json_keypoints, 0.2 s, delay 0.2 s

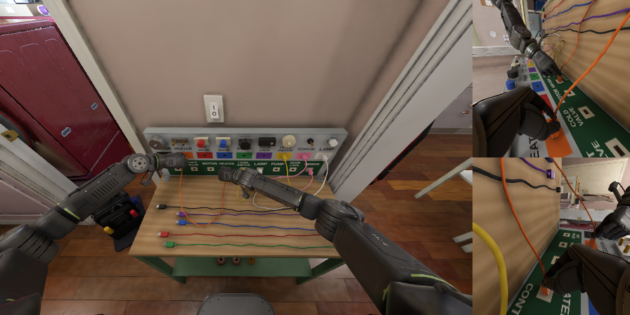R 614 48 864, 76 -1 -65, 1 100 0, 0, tips 14 32 105, 14 44 106, 6 38 52, -9 36 47, -18 35 43. L 610 236 957, 77 -1 -64, 1 100 0, 0, tips 13 -32 103, 13 -49 105, 6 -37 55, -8 -35 49, -18 -34 45. Base. Head 0 45. Camera 131 0 1463, 71 0 -71, 0 -100 0
{"right": {"points": [523.2, 49.0, 942.6, 613.8, 38.3, 864.1, 614.0, 58.3, 864.1], "thumb": [13.9, 32.1, 104.7], "index": [14.1, 44.1, 105.7], "middle": [5.5, 38.2, 52.3], "ring": [-8.9, 35.7, 46.9], "little": [-18.5, 34.9, 42.8]}, "left": {"points": [517.9, 236.4, 1033.9, 609.8, 245.6, 956.6, 609.7, 225.6, 956.7], "thumb": [13.1, -31.8, 103.4], "index": [13.4, -48.6, 104.8], "middle": [5.6, -36.7, 55.0], "ring": [-8.5, -34.9, 49.3], "little": [-18.1, -34.2, 44.5]}, "base": [0.0, 0.0, 0.000], "head": [0.000, 0.785]}

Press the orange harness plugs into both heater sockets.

{"right": {"points": [527.8, 49.3, 940.1, 618.6, 38.7, 861.7, 618.7, 58.7, 861.7], "thumb": [17.5, 64.8, 86.8], "index": [20.7, 12.3, 85.8], "middle": [5.5, 38.2, 52.2], "ring": [-9.1, 36.0, 46.6], "little": [-18.2, 34.9, 42.8]}, "left": {"points": [528.3, 236.9, 1035.1, 620.1, 246.1, 957.7, 620.0, 226.1, 957.7], "thumb": [14.2, -46.0, 98.1], "index": [15.6, -34.5, 99.1], "middle": [5.6, -37.7, 52.7], "ring": [-8.4, -36.1, 47.0], "little": [-18.0, -34.7, 43.5]}, "base": [0.1, 0.0, 0.000], "head": [0.002, 0.787]}
